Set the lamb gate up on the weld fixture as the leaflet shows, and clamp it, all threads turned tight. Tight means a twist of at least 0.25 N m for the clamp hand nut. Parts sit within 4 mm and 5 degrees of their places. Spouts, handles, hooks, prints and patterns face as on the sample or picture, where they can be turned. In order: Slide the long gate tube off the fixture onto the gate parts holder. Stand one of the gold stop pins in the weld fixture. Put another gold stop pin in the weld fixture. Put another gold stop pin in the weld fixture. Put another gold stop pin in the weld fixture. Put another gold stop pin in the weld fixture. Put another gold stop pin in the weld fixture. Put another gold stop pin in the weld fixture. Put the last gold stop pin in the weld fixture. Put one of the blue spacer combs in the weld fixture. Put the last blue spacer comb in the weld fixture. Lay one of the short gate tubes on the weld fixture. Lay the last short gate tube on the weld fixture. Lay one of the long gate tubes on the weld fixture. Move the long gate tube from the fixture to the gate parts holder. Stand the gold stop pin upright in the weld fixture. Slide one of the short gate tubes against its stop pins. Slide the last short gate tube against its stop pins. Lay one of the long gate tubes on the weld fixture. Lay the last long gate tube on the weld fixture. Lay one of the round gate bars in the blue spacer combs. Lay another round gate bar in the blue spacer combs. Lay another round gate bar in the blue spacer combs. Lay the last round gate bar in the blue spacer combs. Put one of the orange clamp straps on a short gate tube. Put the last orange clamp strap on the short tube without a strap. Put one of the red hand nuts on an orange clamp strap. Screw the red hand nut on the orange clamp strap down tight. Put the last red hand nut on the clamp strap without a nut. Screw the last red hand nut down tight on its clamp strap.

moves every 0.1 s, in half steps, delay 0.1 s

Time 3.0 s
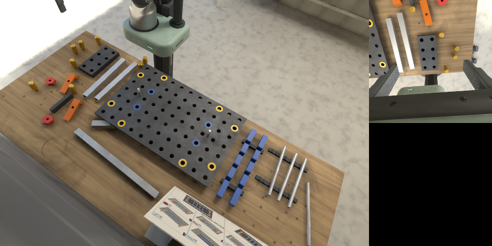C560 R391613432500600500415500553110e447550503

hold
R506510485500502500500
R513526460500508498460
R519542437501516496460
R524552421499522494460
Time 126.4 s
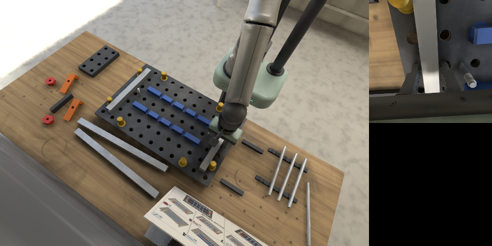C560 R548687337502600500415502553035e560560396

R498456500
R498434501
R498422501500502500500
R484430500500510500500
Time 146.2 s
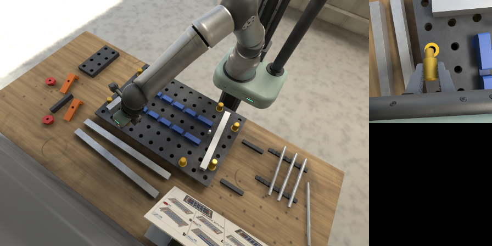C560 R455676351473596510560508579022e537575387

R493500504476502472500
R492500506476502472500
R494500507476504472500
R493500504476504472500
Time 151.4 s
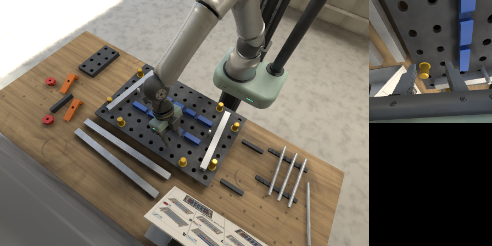C560 R507670329521595477562505578048e546564399

R586496456517494516500
R588494457515494516500
R586496458515494516500
R584500458515492516500
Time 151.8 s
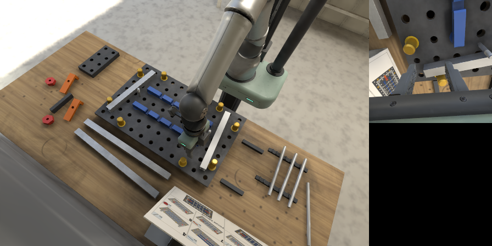C560 R527669319510599490558503581048e558563392

R567512466513494513500
R544528479510496509500
R521528490507496506500
R507514496
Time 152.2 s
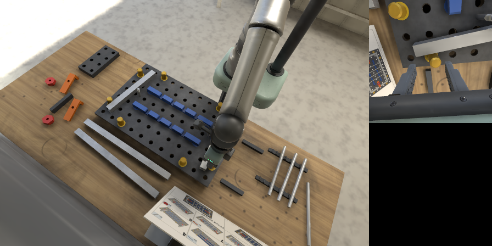C560 R539673313501600499554500584048e564566385

hold
hold
R498514501
R498530501
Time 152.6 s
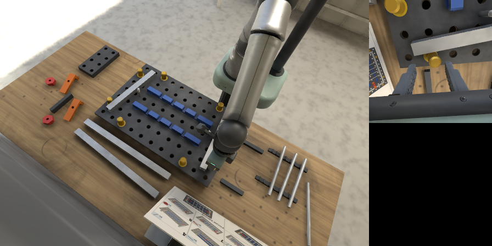C560 R540674312500600500554500584048e564566384

R498538500
R500538500
R500536502
R500532502
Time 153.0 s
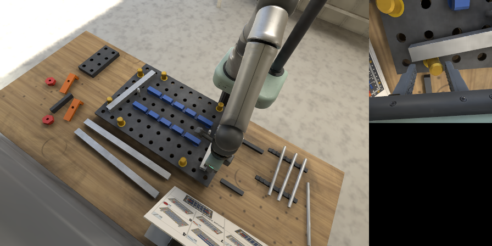C560 R540682313500600500554500584048e563569380

R500518500500502500500
hold
R500500500
R498500500500500500460
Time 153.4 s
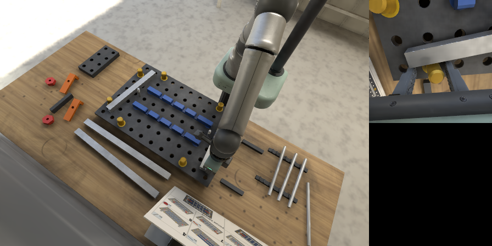C560 R540685313500600500554500584048e563570379

R500500500500500500460
R500500500500500500460
R500500500500500500477
hold
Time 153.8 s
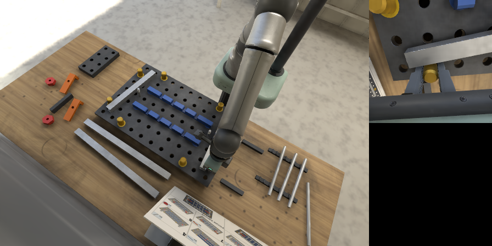C560 R540686313500600500554500584023e563570379

hold
hold
R500504500
R500506500
hold
hold
R500508500500500500511
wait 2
R500500500
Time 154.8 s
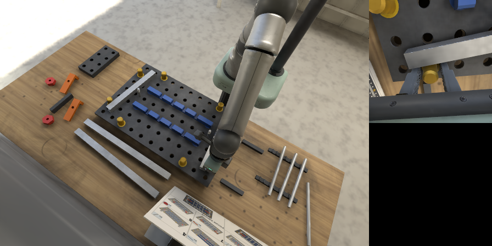C560 R539687313500600500554500584034e562570379

R500484500
R500460500
R500452502500496500500e501482523
R500464502502488500500e496486518
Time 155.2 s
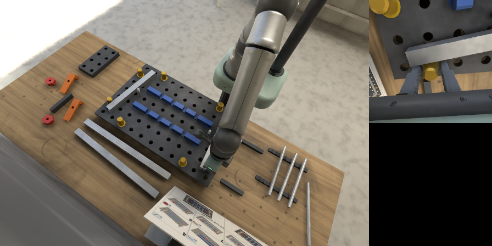C560 R540681313500600500554500584034e563568382

R499478504502478500500
R503482505502470499500
R502482509503466497500
R502484511503464497500
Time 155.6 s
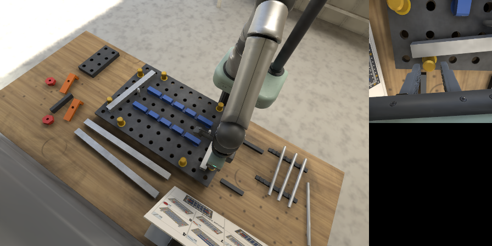C560 R540676314501600502538498593034e562566385

R501484513502464499500
R503486513504464499500
R503488515505464497500
R502490517503464497500
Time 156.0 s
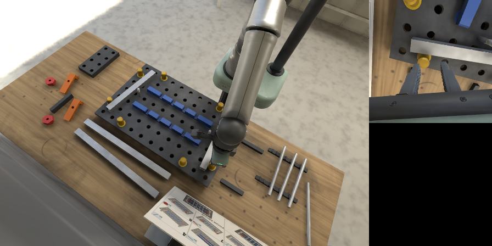C560 R540672316502600505510495599034e561565387

R502490519503464497500
R502492519503464497500
R502494519503464495500
R504494519503464495500
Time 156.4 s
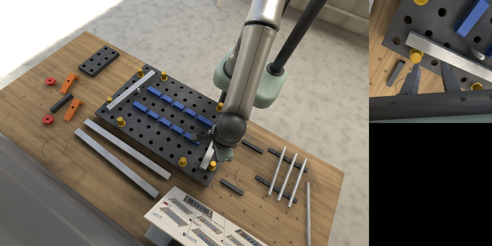C560 R541670321503600507482493598034e559563390

R502496519501464496500
R503498521501464496500
R501498521503464495500
R502498519503464495500
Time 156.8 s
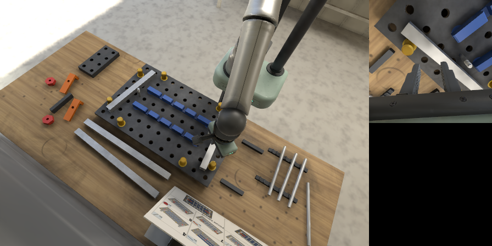C560 R541670325504599509455493589034e558562393

R503500521501464494500
R503500521501466494500
R502500519501466494500
R502502519501464494500
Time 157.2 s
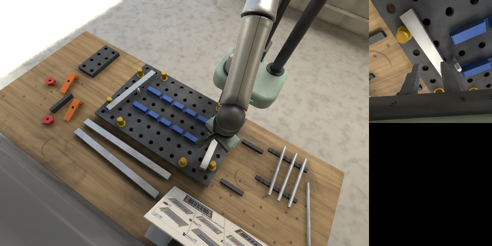C560 R542669330506599512433495574034e557561396

R504504519501464494500
R502508517501466494500
R501510515501468494500
R502510509501474494500
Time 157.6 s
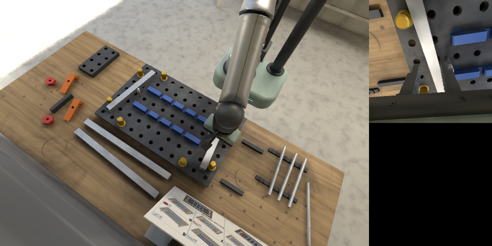C560 R542671334507599515415498553034e556561397

R501508502501482496500
hold
hold
hold
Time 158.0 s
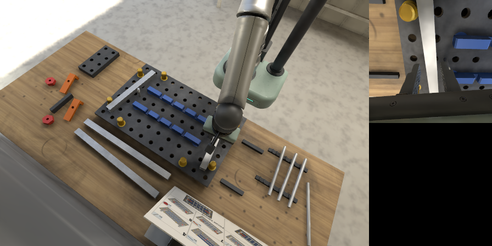C560 R542672334507598516410500543034e555561397

R501522504
R504542509502502500500
R504548509
R504544507
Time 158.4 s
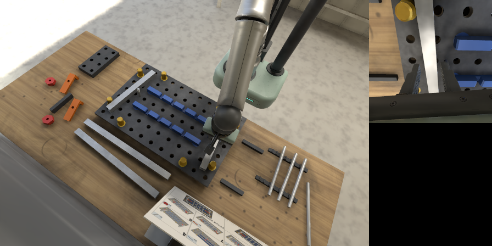C560 R543678336507598517410499544034e554563394

R503540507e484514488
R503532507
R501518504
hold
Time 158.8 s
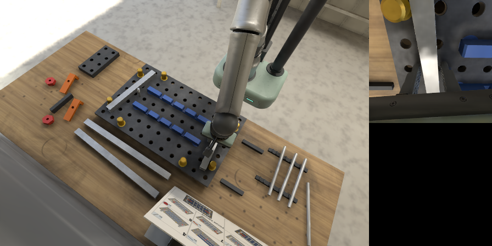C560 R544686337507598517410499544034e551565392

hold
R500500500500500500466
hold
hold
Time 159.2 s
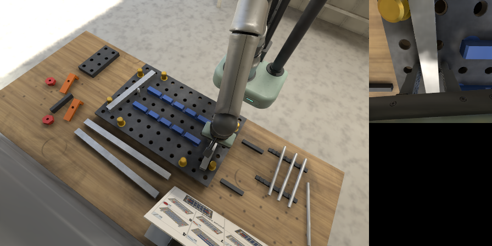C560 R544686337507598517410499544025e551566391

hold
hold
R503500497500504500500
R506498493500508500500
R511498490500512500500
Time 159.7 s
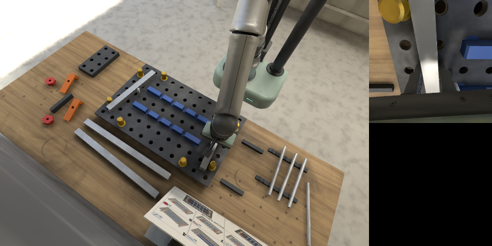C560 R544686336508598516411499546025e551566391

R511498488498514500500
R511498490498512500500
R506500493500508500500
R503500497
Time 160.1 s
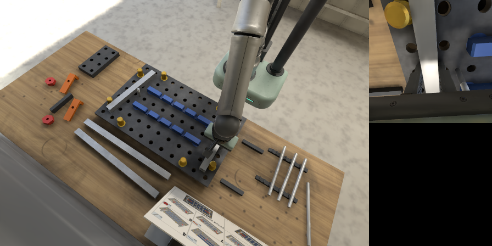C560 R546686334509598515416499554025e552566390

hold
hold
R500500500500500498510
hold
hold
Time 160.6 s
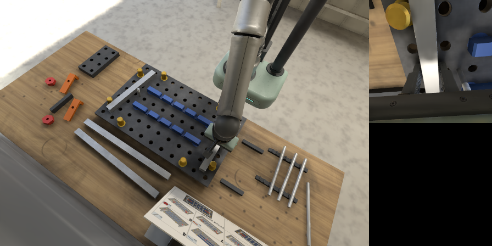C560 R546686334510598515416500554035e552566390

hold
R500484500
R499456498
R492438500500500502500
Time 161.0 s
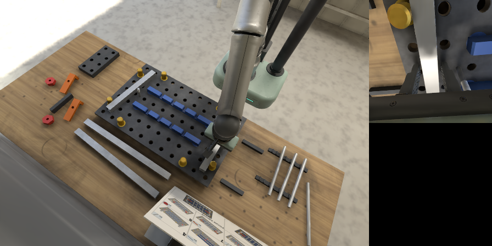C560 R546682334510598515416500554035e553564392

R480434506
R458446521498502501504
R433470540
R417488555498502501500
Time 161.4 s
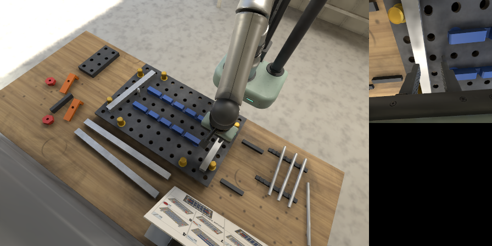C560 R537670339509599513416500555039e555560401

R411494557495502503500
R410494559495502503500
R410496559497502503500
R409496557497504503500
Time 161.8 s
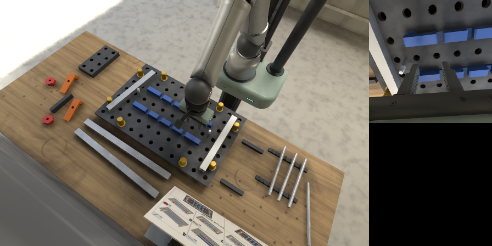C560 R517669352507599510417500556039e552558408

R410494559497504503500
R410496559497502503500
R408496559497502503500
R411496557495502503500
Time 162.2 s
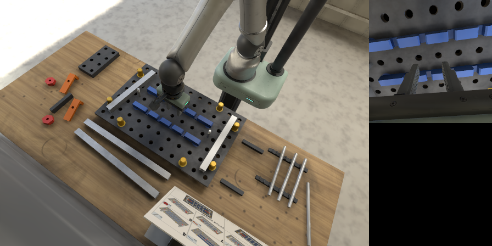C560 R497668365505600507419500558039e547558413

R411496557495502503500
R411496557497502503500
R410496559497504503500e462512524
R410494559495504503500
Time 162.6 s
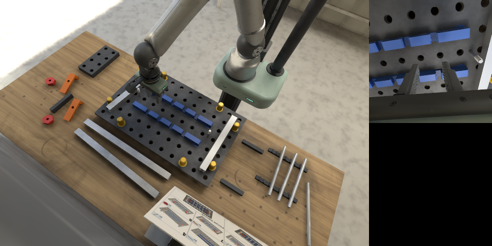C560 R477667378503600504420500560039e540561418

R410494559495502503500
R416498554497502503500
R420500551497502503500
R440512539497502503500
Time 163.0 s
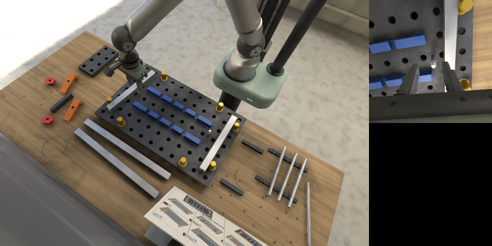C560 R458666390502600501421501561039e531565422

R466528523
R488530507
hold
R500502500
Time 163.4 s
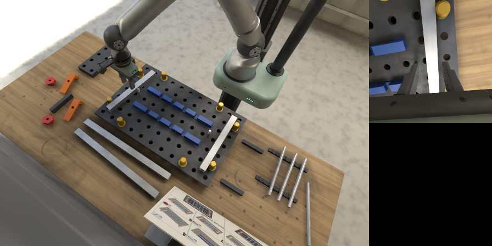C560 R454671393501600500421500561039e526568422

hold
hold
R498522501500502502500
R498544501
R498552501500502500500
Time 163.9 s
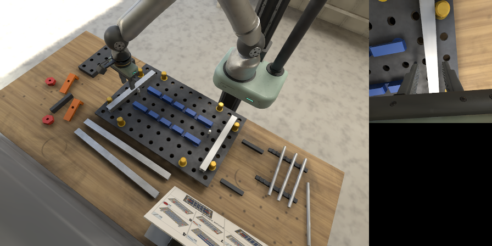C560 R453675393500600500422500562039e525569422

R500550500
R500544500
R500534500
R500518500
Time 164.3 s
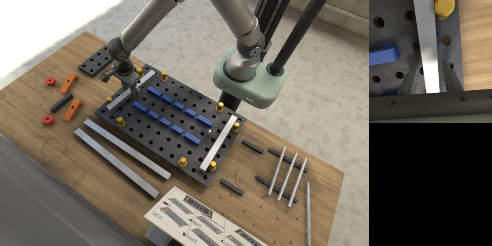C560 R453685393500600500422500563039e521572421

R500506500
hold
R500500500500500500461
hold
